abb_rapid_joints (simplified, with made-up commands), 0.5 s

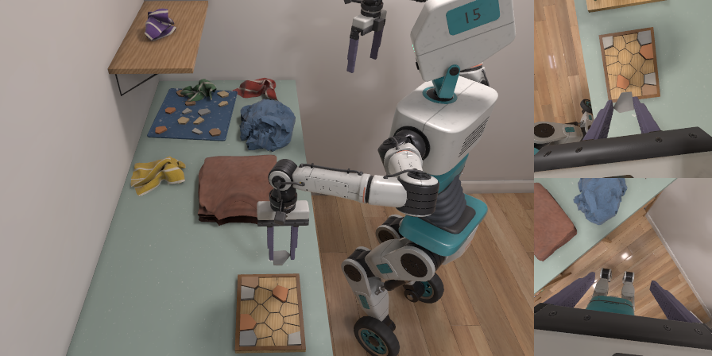R joints 154 8 -117 74 -27 99 -125, 371 -30 374, 0 0 -100, 0 -100 0, 128. L joints 56 134 -64 107 105 -86 114, 133 633 131, -10 10 -99, 70 72 0, 46. Torso joints 270. Base. Camera -342 1184 1060, 52 -54 -67, -72 -70 0
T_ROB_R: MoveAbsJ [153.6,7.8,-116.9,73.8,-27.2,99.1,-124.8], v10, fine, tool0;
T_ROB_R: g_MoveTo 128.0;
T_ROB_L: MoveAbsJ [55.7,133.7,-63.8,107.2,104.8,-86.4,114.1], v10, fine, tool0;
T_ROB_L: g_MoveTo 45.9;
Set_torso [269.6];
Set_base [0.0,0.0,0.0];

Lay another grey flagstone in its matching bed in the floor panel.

T_ROB_L: MoveAbsJ [54.5,126.4,-68.2,91.7,102.5,-83.8,104.7], v150, fine, tool0;
T_ROB_L: g_MoveTo 36.0;
Set_base [-0.1,0.0,0.0];
